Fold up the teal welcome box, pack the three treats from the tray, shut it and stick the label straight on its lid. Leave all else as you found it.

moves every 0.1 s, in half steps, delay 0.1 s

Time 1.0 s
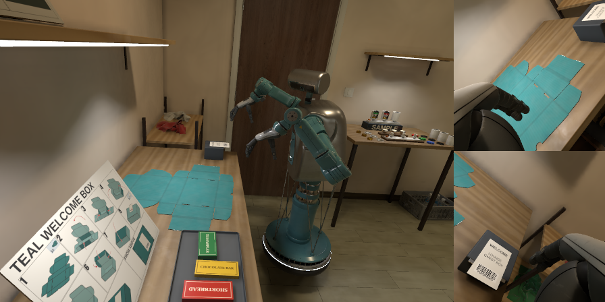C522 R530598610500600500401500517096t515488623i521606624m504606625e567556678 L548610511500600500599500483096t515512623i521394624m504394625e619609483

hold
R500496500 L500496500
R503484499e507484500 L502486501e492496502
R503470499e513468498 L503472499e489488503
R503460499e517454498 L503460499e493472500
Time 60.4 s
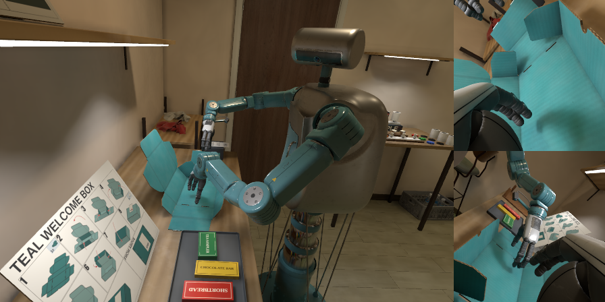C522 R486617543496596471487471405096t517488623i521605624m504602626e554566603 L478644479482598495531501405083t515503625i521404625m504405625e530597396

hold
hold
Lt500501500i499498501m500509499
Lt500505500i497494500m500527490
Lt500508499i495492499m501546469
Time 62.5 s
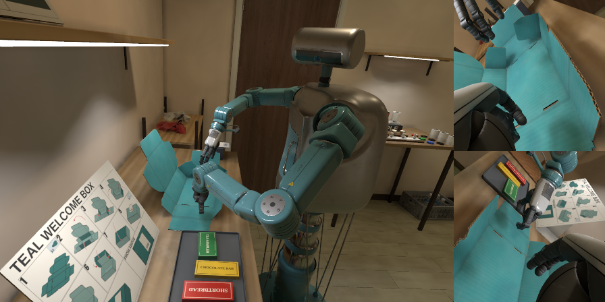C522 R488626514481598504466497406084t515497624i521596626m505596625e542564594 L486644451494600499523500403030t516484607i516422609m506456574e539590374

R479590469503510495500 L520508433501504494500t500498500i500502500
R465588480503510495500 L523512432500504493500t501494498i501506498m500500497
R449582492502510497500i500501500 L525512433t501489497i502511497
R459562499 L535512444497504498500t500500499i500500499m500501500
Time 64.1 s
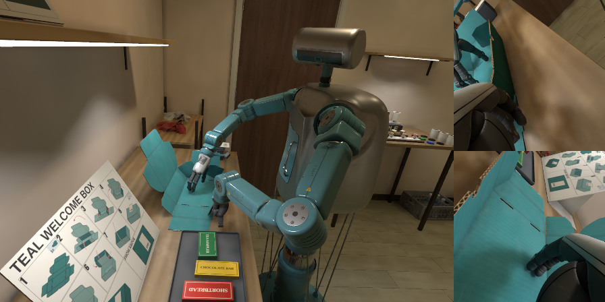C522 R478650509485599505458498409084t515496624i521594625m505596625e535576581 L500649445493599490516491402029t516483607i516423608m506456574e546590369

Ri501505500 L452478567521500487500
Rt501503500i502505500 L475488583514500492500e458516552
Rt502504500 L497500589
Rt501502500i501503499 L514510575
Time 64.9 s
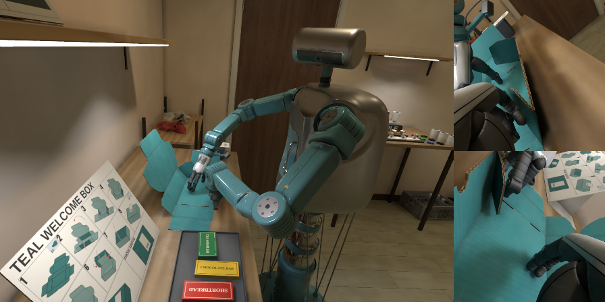C522 R478650509485599505458498409082t515496624i521594626m505594625e535576581 L501649470500600500516500401029t516483607i516423607m506456574e538598384

Rm500501500 L492446498
Ri501500500 L476416486i500500501
Rt501504500 L472410481
Ri501501500 L461438459498496499500
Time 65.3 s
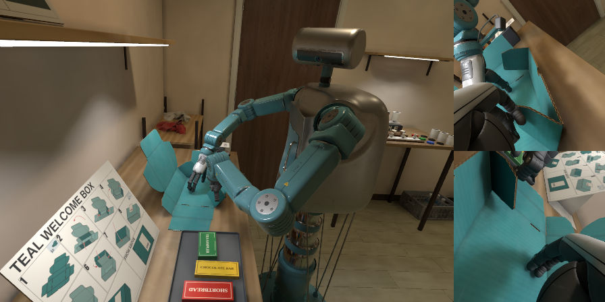C522 R478650509485599505458498409083t514496624i521594625m505594625e535576581 L498634468499600500515500401029t516483607i516422607m506456574e534592382

Rt501503500 L445478431500492500500
Rm500501500 L434502414500490500500
L430508409499490502500
L428516417498486503500
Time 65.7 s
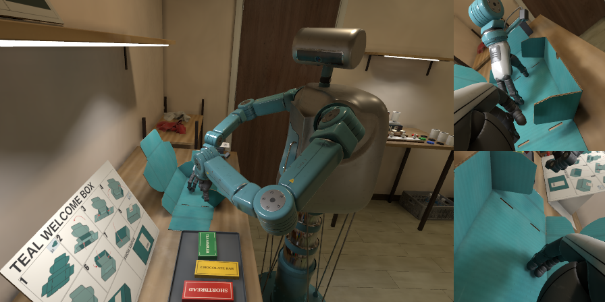C522 R478650509485599505458498409083t515496624i521594625m505595625e535576581 L486632452499600500522500402029t516483607i516422608m506456574e536587375

L424530428498480503500
L418546446498476503500
L414558462497472505500
L409562482498472508500
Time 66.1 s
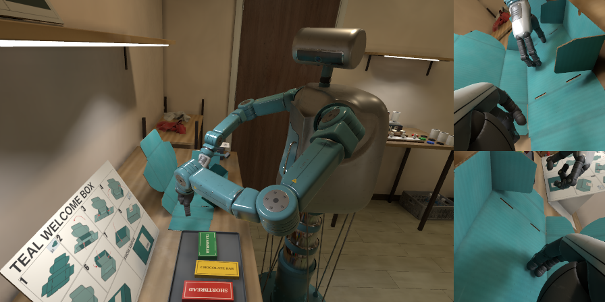C522 R478650509485599505458498409083t515496624i521594625m505595625e535576581 L469640439496600498538500408029t516483607i516422608m506456574e535588376

Ri500501500 L405558501496474507500
L412548528497478505500
L426538552497482505500
L479524548
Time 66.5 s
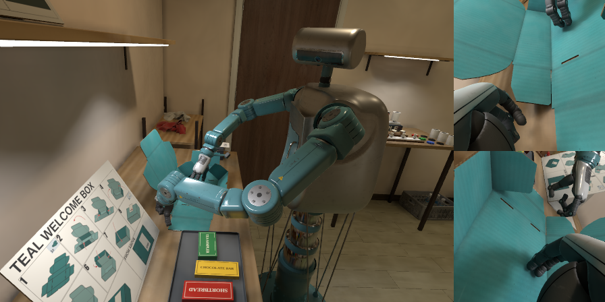C522 R479650509485599505458498409083t515496624i521594625m505595625e535576581 L451651444493600496553500415029t516483607i516422608m506456574e527591391

L547510527498498503500
L587494513496508507500
L599484516495516509500e547500435
L585480540493518508500i500501500e528500463
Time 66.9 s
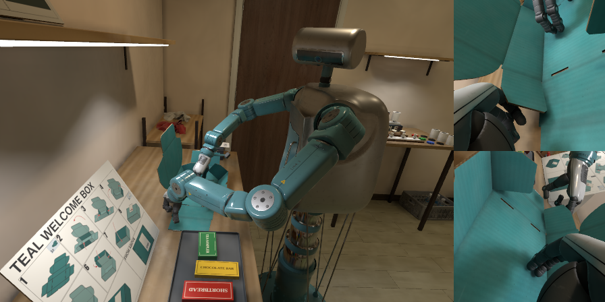C522 R479650509485599505458498409084t514496624i520594625m505595625e535576581 L465649447488599494549501413029t516483607i516422608m506456574e535593382

L562480568494516506500
L525486586498512503500
L486488589499506502500
L463498573
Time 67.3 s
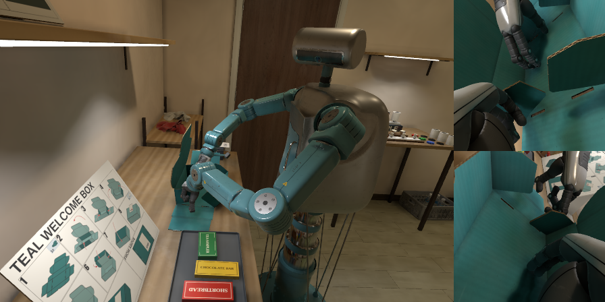C522 R479650509485599505458498409084t514496624i520594625m505595625e535576581 L472646463484598493542500409029t516483607i516423608m506456574e532595388

L457508551
L458518536
L460524530
L477496517i500499500
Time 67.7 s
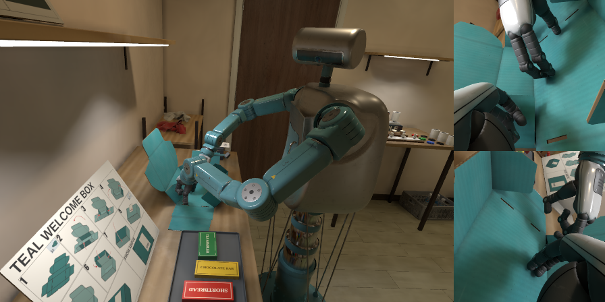C522 R479650509485599505458498409083t514496624i520594625m505595625e535576581 L464648472485599492542500409029t516483607i516424608m506456574e527595400

L501446498
L516414484
L522408478
L527436460502508497500
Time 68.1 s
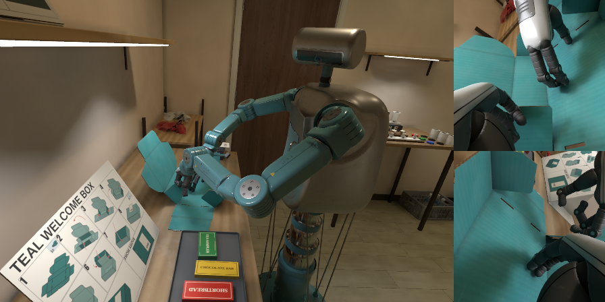C522 R479650509485599505458498409083t514496624i520594625m505595625e535576581 L466633471484598493542500409029t516483607i516423608m506456574e526591395

L534478437502516492500
L537506420503522490500
L537512415503526490500
L524522419503526490500
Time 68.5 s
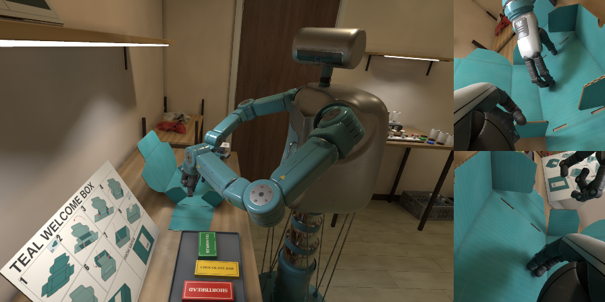C522 R479650509485599505458498409083t514496624i520594625m505595625e535576581 L475631455488599497528500404029t516483607i516423608m506456574e532588380

L501538422506526490500
L472550436509524489500
L450558450509520489500
L456544472506512494500
